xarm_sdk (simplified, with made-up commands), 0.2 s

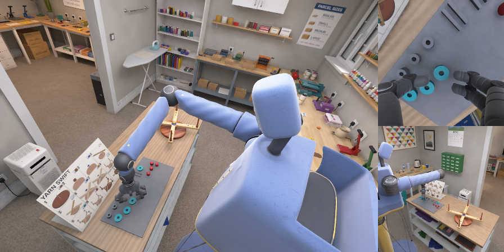R 560 210 48, 0 0 -100, -50 -86 0, 47, tips 0 -36 159, 15 34 160, -15 34 160. Base. Camera 89 475 1093, 40 -65 -65, -78 -61 13
arm.set_servo_cartesian([560.0, 210.0, 47.9, 179.7, 0.2, -30.1])
arm.set_gripper_position(260)
arm.move_thumb(0.0, -35.6, 158.7)
arm.move_index(15.2, 33.6, 159.7)
arm.move_middle(-15.2, 33.5, 159.7)
base.move(0.0, 0.0, 0.0)

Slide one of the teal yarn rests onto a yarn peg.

arm.set_servo_cartesian([560.5, 210.5, 34.0, 179.7, 0.2, -30.1])
arm.set_gripper_position(261)
arm.move_thumb(0.0, -35.6, 158.6)
arm.move_index(15.2, 34.0, 159.8)
arm.move_middle(-15.2, 34.4, 159.4)
